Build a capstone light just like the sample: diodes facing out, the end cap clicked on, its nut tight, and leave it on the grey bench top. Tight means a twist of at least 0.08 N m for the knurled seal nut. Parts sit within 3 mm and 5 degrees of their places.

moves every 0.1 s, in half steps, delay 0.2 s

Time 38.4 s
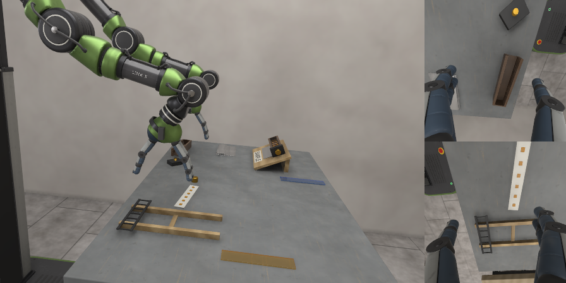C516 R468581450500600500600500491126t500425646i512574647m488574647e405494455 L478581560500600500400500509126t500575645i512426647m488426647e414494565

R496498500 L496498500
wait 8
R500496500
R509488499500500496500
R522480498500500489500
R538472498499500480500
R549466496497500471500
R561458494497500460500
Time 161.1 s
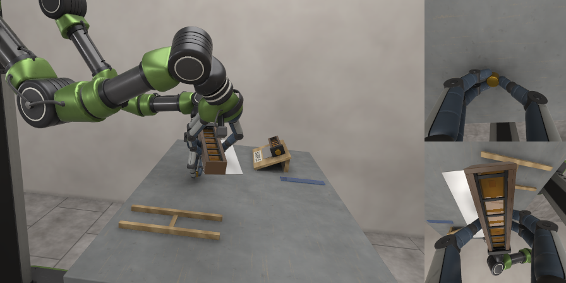C516 R499552420491587549401499484037t500474644i512529646m488529646e410532420 L489595491500600500474500404009t500512643i512486645m488486645e411543536

L503398477473476515500
L505392472454458525500
L505396465442448533500
R497494503500502496500 L506406464434442536500
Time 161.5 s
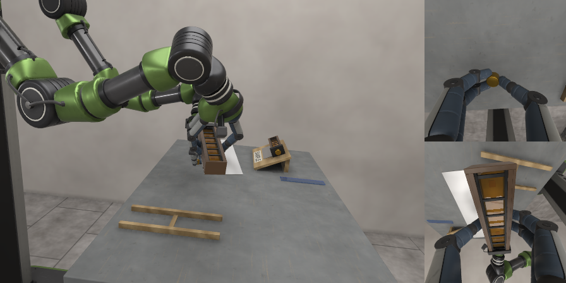C516 R499552420491587549401499484037t500474644i512529646m488529646e410532420 L489582489498600495478494403009t500512643i512486645m488486645e413542536

R495494502503502488500 L506416459431440537500
R494494500504506478500 L504424457429438536500
R492496499508508464500 L504430452429438536500
R492496499510512454500 L504434448429438536500
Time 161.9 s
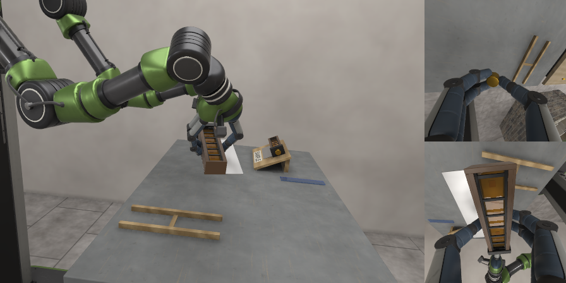C516 R499552420494587549401501485037t500474644i512529646m488529646e409533420 L490565481486589457514459410009t500512643i512486645m488487645e413543541

R489496500509512450500t500528489m500475492 L504436441429438536500
R491496501509512456500 L504442435432440535500
R493496501508510464500 L506448427437442533500
R496496500505506476500 L507460423446450528500
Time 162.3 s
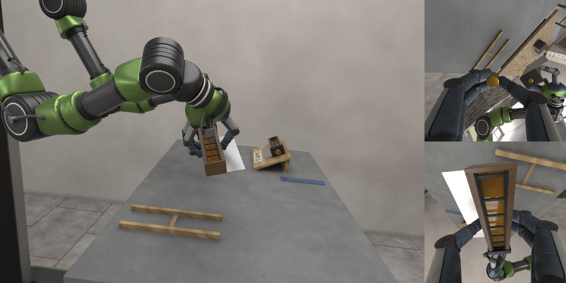C516 R499552420517583553404525491037t500474644i512529646m488529646e399542421 L492553471492561421554436445009t500512643i512486645m488487645e404549544

R497496501 L507474423457460522500
L507486429471474514500
L505498439t500478489i500522490
L504500458495494502500
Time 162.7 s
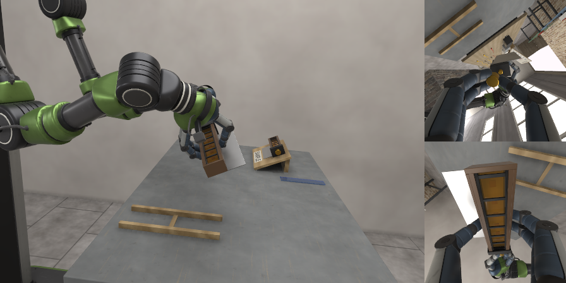C516 R499551420533577554409541497037t500474644i512529646m488529646e392547423 L494544458509532406576436486009t500512643i512486645m488487645e394553541

L500500478
hold
hold
hold
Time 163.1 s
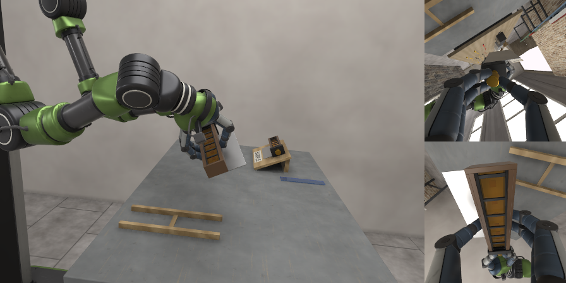C516 R499552420533577554409541497037t500474644i512529646m488529646e392547423 L495544449514526405579439495009t500512643i512486645m488487645e394553538

hold
L499498497
L499500493498498499500
L497500490
L497500490
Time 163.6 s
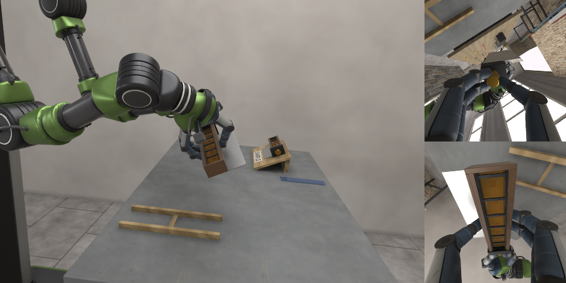C516 R499552420533577554409541497037t500474644i512529646m488529646e392547423 L495544449514527405579438495009t500513643i512486645m488487645e394553538

L499500493
L500500494
L500500494
L499500493
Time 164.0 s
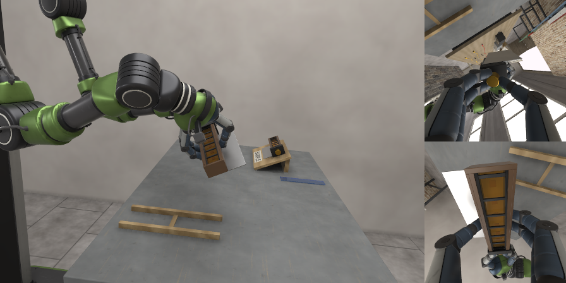C516 R499552420533577554409541497037t500474644i512529646m488529646e392547423 L495545447515526405579438496009t500513643i512486645m488487645e395552537

L498498495
hold
hold
hold
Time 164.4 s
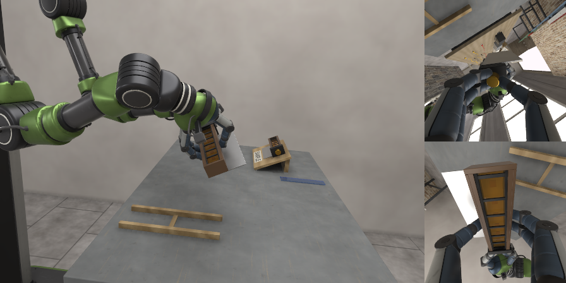C516 R499552419533577554409541497037t500474644i512529646m488529646e392547423 L496545445515526405579438496009t500513643i512487645m488487645e395552537

L496498499
L497500497
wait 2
R496494505501500498500
hold
Lt500479490i500522489
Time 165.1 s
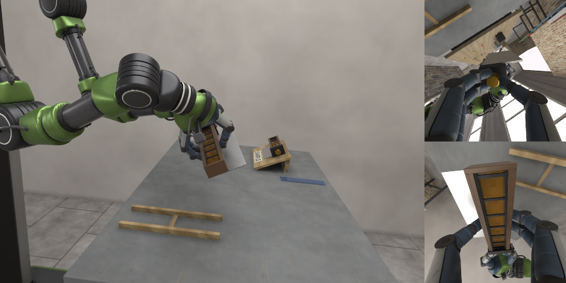C516 R499552419533578554409541497037t500474644i512529646m488529646e392547423 L496545445515526405579438496009t500513643i512487645m488487645e395552536

L496498499501502496500
R498494506501500503500 L497496497504506480500
R498494506500498506500 L498494495507510462500
R498494506499498508500 L498492495508514443500t500477488i500520490
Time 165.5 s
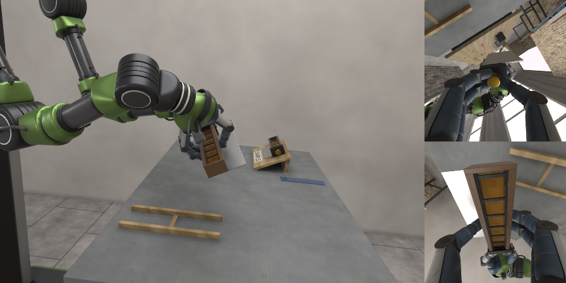C516 R499552419533577554409542496037t500474644i512529646m488529646e391547423 L495545445515526405578438495009t500514644i512488645m488488645e395552536

R500494506498498510500 L495494496510518431500
R499494508499496513500 L494496498511522418500
R499492508499496514500 L494498500513524408500
R499492508498496516500 L496502500515530392500
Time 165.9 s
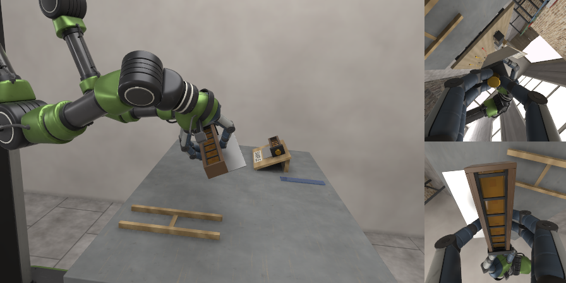C516 R499552419530579554407538496037t500474644i512529646m488529646e393546423 L495545444515527405558420486009t500514644i512488644m488488645e398551536

R500492506497496518500 L496502499518534380500
R501494507498494521500 L498502499520538368500
R501494507498494521500 L498500499521538362500
R501494509497494523500 L498498499522540360500
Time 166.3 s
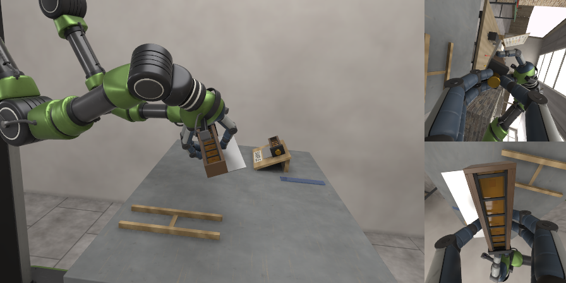C516 R499552419521582553405529493037t500474644i512529646m488529646e397543421 L495545444516527405500404473009t500514644i512488644m488488645e406546535

R499492508496494522500 L496496499523540361500
R499492508496494522500 L494496498523542361500
R499494508498494521500 L492498499524542359500
R499494508498494521500 L492500499524542359500
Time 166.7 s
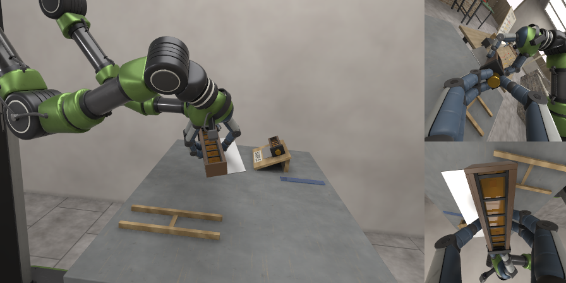C516 R500552419508585552402516489037t500474644i512529646m488529646e403538420 L495546444517526405425440471009t500514644i512488644m488488645e417538533

R499494508497494523500 L494500500524540359500
R500494506496494522500 L496500499524540359500
R500492506496494522500 L496500499526540360500
R500494506496494522500 L496500499526540360500
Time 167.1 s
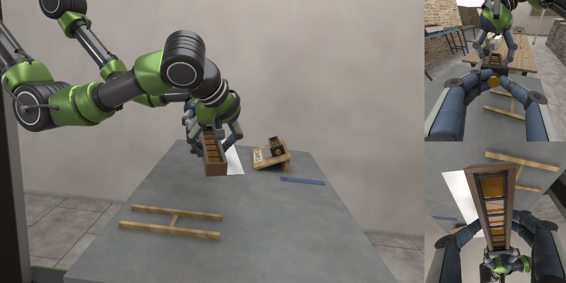C516 R500552419495586551401503485037t500474644i512529646m488529646e409533419 L495546444516525405403520489009t500514644i512488644m488488645e421533530

R501494509497494523500 L498500499526540360500
R501494509498494521500 L498500499524540359500
R501494509498494521500 L500500500524540359500
R501494507496494522500 L498500499524538359500
